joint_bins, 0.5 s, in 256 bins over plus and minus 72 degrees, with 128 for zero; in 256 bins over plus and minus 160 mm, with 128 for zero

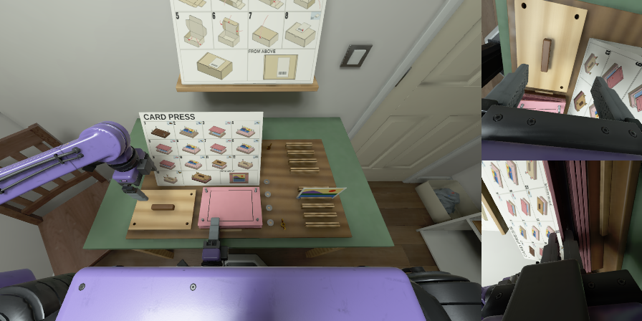R joints -9 6 98 96 119 -98 -150, 278 87 66, 99 1 -12, -12 0 -99, 11. L joints 100 83 73 132 -62 -102 -10, 375 299 176, 0 0 -100, 100 0 0, 94. Torso joints 821. Base. Head 0 57. Camera 120 0 703, 54 0 -84, 0 -100 0

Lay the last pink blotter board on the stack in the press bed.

125 129 126 129 126 125 129 35 128 128 128 128 128 128 128 255 128 128 128 128 128 128
